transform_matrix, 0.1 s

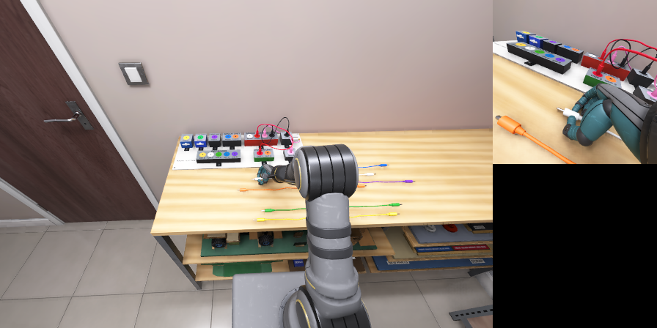R 533 87 -2, 0 50 -86, 100 0 0, 2, tips 14 27 90, 16 46 91, 5 37 58. Base. Camera 19 156 645, 68 -3 -73, -4 -100 0
matrix: -0.003 1.000 -0.002 0.533 0.865 0.003 0.502 0.087 0.502 -0.001 -0.865 -0.002; gripper: 0.002; thumb: 0.014 0.027 0.090; index: 0.016 0.046 0.091; middle: 0.005 0.037 0.058
base: 0.000 0.000 0.000

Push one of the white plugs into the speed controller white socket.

matrix: -0.003 1.000 -0.002 0.534 0.865 0.003 0.502 0.086 0.502 0.000 -0.865 0.000; gripper: 0.000; thumb: 0.015 0.030 0.090; index: 0.017 0.043 0.091; middle: 0.005 0.037 0.055
